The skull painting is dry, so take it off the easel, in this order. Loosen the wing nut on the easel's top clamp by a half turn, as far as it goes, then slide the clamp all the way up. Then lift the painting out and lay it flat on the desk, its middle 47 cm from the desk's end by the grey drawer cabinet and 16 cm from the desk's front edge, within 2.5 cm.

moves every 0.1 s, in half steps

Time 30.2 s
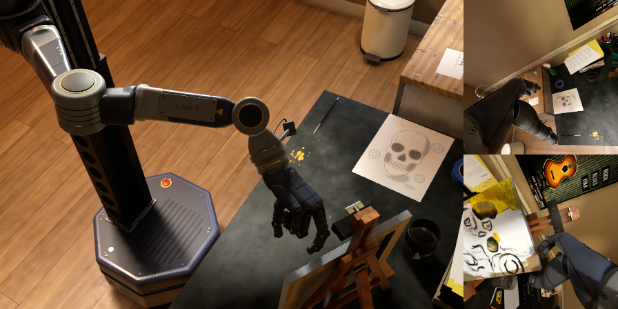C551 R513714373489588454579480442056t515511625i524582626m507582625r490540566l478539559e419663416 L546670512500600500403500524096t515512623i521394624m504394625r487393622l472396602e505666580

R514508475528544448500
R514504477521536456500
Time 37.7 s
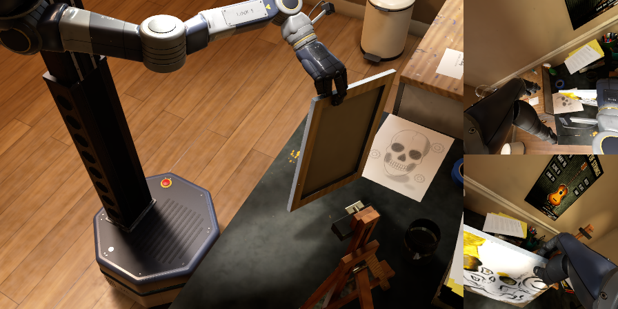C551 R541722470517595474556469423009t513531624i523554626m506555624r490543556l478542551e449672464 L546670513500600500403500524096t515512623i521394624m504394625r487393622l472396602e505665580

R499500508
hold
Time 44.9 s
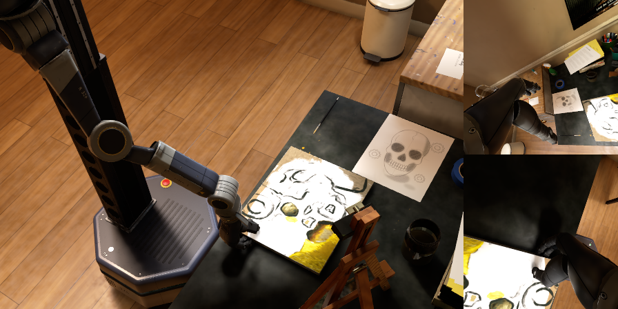C551 R489822439555574540444567452025t516526623i527567626m506564625r490542557l478541551e412721443 L546670513500600500403500524096t515512623i521394624m504394625r487393622l472396602e505665580

R499490489499508516500t499477501i497520498m500521498r500499503l500499504
R496490488500506513500t499488501i497515499m500522498r500499506l500499503
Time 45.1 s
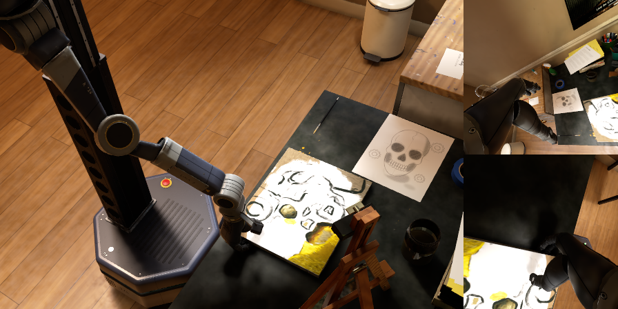C551 R490821438552577538439564454051t516511624i525578624m506576624r490541560l478540554e417719445 L546670513500600500403500524096t515512623i521394624m504394625r487393622l472396602e505665580

R491492489t499499501i498508500m500519498l500501504
R485492482i499504501m500513499r500499505l501499504
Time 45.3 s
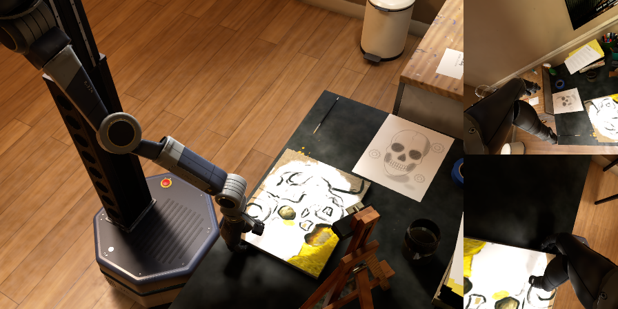C551 R489820437551578538437563454058t515511624i523583625m506586623r490541564l478540556e418718445 L546670513500600500403500524096t515512623i521394624m504394625r487393622l472396602e505665580

R481488475r500500502l501499504
R480474472501500496500i500499501m501503501r500500502
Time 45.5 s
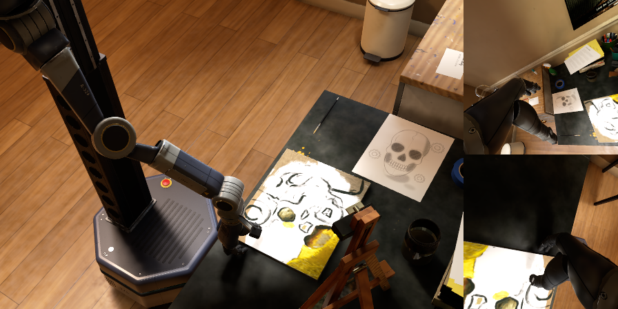C551 R487818434551578538437563454060t515513625i523584625m506591623r490540565l479539559e415718443 L546670513500600500403500524096t515512623i521394624m504394625r487393622l472396602e505665580

R480452472504500493500i500497500m501496502e443500443
R479432474508500490500m500491502e429498439
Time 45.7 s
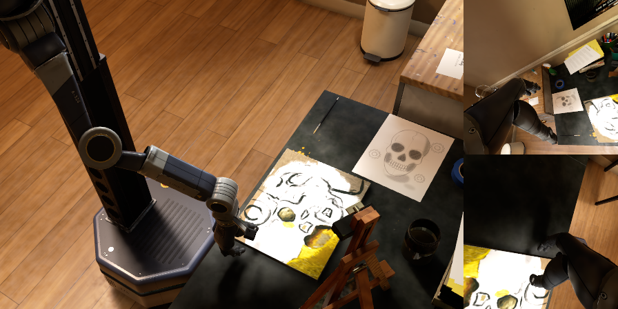C551 R485812431553575539439566456057t515513625i523582625m507589624r490540566l479539559e409718437 L546670512500600500403500524096t515512623i521394624m504394625r487393622l472396602e505665580

R480418479511500487500m500490502e426498449
R485418482511500487500e435496462
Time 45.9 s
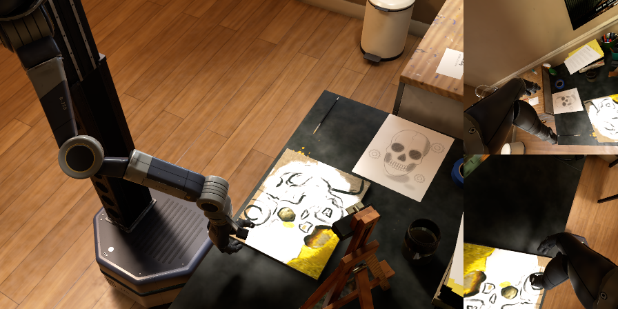C551 R484806429556572541442569458054t515513625i523581625m506583625r490540566l479539559e400718431 L546670512500600500403500524096t515512623i521394624m504394625r487393622l472396602e505665580

R489430488510500489500m500497500e452496474
R494454494507498492500e471496486
